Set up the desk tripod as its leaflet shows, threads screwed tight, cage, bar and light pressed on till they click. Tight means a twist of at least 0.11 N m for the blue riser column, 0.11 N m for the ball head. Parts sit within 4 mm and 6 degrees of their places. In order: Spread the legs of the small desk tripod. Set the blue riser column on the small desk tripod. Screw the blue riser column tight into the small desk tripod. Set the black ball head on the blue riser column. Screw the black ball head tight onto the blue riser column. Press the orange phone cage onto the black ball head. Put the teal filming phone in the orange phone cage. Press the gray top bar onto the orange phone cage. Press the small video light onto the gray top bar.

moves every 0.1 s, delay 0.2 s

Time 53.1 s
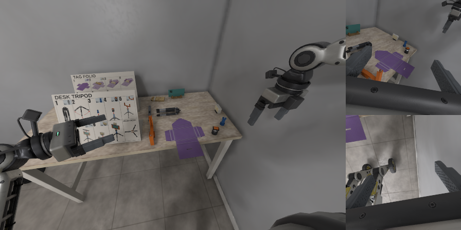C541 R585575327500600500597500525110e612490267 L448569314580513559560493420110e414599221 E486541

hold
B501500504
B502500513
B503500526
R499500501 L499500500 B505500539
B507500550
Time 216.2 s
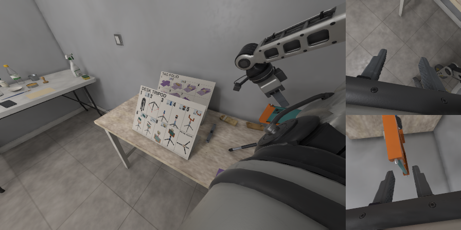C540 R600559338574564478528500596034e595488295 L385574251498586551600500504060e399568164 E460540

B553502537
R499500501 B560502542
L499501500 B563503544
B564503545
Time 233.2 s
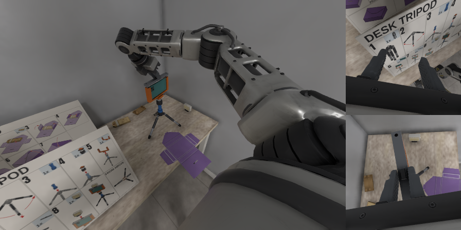C540 R480559392534578553585498448019e529517338 L385574251498586551600500503060e398567164 E460540

hold
hold
R500508500
R500512500
R500515500
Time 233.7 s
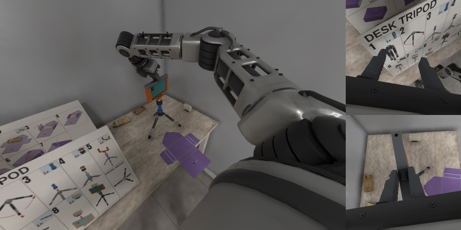C540 R480560392534577553585499447019e529517338 L385574251498586551600500503060e398567165 E460540

R500518500
hold
hold
R500510501
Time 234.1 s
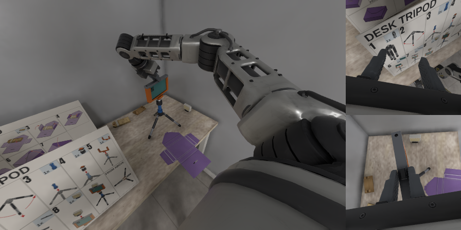C540 R480561393534576555585500447019e529518339 L385574251498586551600500503060e398568165 E460540

R500504500
R500502500
R500502500498500500523
hold
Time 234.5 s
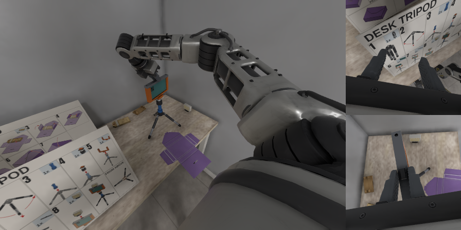C540 R480560392534577554585499447019e529518338 L385574251498586551600500503060e398567165 E460540

hold
hold
hold
hold
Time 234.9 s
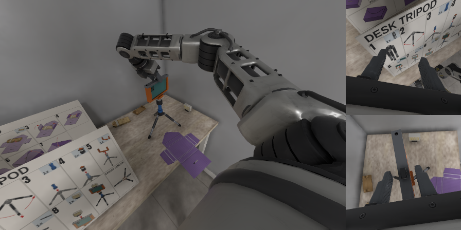C540 R480561392535577553585498447042e529518338 L385574251498586551600500503060e398567165 E460540

R496490493e498492498 L501489498
R491479485e496487496 L501479497
R487470478499499502500e496484495 L502476498e490482501
R486467473498498505500e500483495 L502481500e491479497
R489468466496496509500e511483497 L501488500e495486497
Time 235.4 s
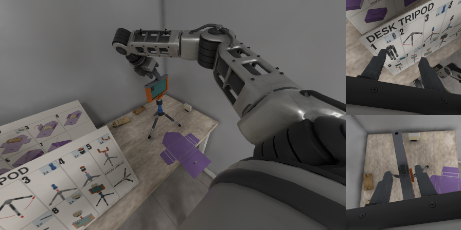C540 R477555388534578553585498448042e527513337 L385568250498586551600500503060e396563165 E460540

R495472461495495512500e522480497 Le499495499
R499477462494494514500e528485498
R501483464493494515500e530493499
R501487467492493515500
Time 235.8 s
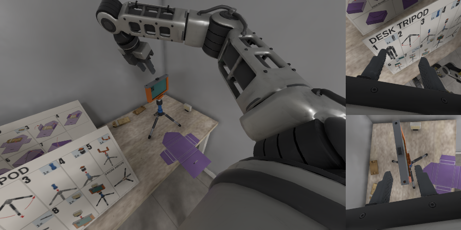C540 R473542372519585550588508453042e536506336 L386564250498586551600500503060e394559164 E460540

R502488469492493515500
R503489470492494515500
R503489470493494515500
R503490470493493515500
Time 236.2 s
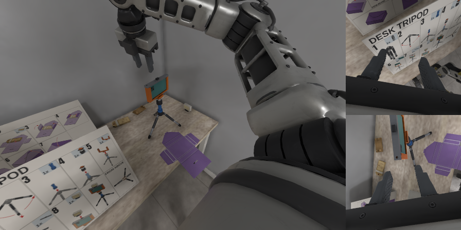C540 R474535358494591541589524461042e548506336 L386564250498586551600500503060e394559164 E460540

R503490469492493515500
R504490469492493515500
R505490470492494514500
R504493477493495511500
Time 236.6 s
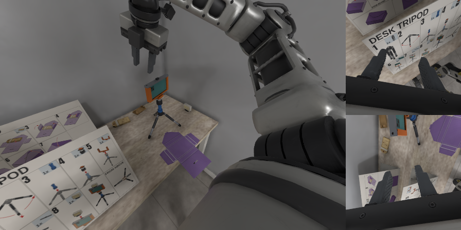C540 R476530344469591529585540466042e560510335 L386564250498586551600500503060e394559164 E460540

R502496487495496508500
R500499494
hold
R499500500
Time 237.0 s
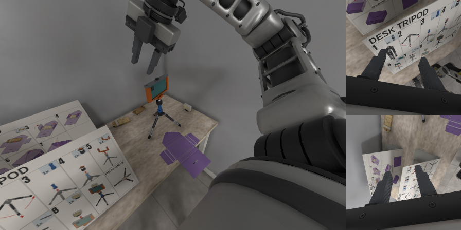C540 R477528336454587519581550468042e566513334 L386564250498586551600500503060e394559164 E460540

hold
B501500500
B510500501
R500500500 B524500503
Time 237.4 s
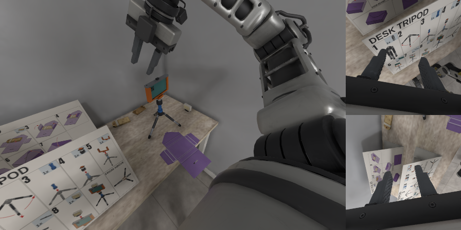C540 R477528336454587519581550468042e566513334 L386564250498586551600500503060e394559164 E460540

B538500505
B543500506
B538500505
B525500503
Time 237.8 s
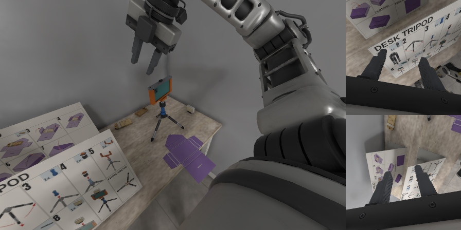C540 R477528336454587519581550468042e564513336 L386564250498586551600500503060e393559166 E460540

hold
hold
hold
hold
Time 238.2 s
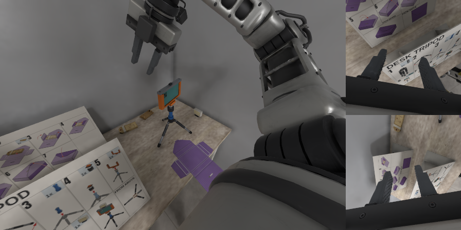C540 R477528336454587518581549468042e566513334 L386564250498586551600500503060e394559164 E460540

hold
hold
hold
R504501512501497498508
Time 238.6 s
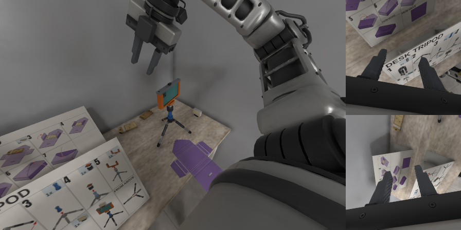C540 R477528336454587519581549468042e566513334 L386564250498586551600500503060e394559164 E460540

R507502526501495495500
R512503539501494494500
R515505547502493494500
R518508551502493494500
